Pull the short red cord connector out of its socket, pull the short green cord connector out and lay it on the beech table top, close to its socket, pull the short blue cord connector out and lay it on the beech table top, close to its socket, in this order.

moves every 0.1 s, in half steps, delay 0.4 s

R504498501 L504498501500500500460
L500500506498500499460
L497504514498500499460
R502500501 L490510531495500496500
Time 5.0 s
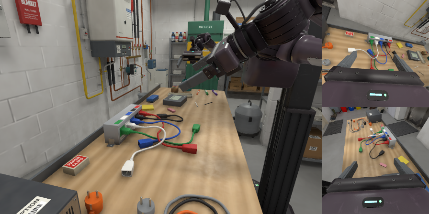C518 R542527507462552423411500545110e628523592 L522519368433555550540470587110e636510349

L483516549492498493500
L474524567489498489460
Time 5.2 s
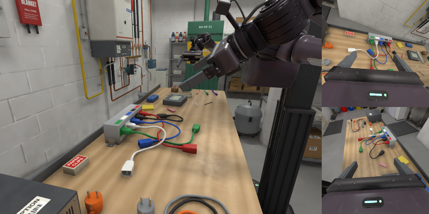C518 R542527507462552423411501545110e628523592 L522519368433555550540470587110e636510349

L469530580487498489460
L467532586485498488466e430482477
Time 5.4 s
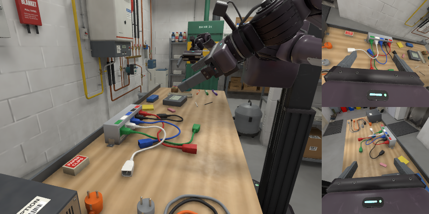C518 R542527507462552423411501545110e628522592 L521520369433556549540471587107e636510348

L466532588484496487500
L465532590484496487500
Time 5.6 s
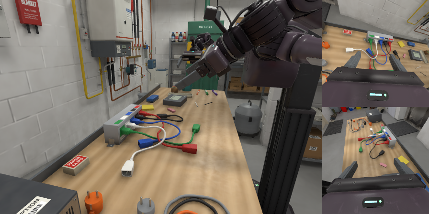C518 R542527507462552423411501545110e628523592 L519521374435559547539472588085e634510347

L465534590484498487500
L465534590485498488500
